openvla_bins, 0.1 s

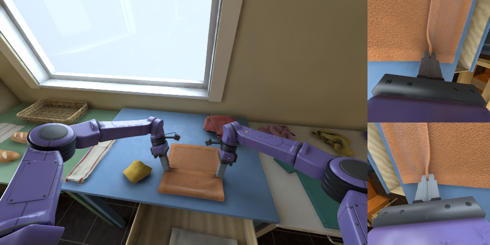R 167 238 632, -21 95 23, 12 -21 97, 4. L -83 215 659, 24 95 17, -12 21 -97, 3. Base. Head 9 41. Camera 1453, 0 -75 -66

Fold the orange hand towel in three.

128 128 129 128 128 128 16 128 127 129 128 128 128 3 128 128 128 128 128
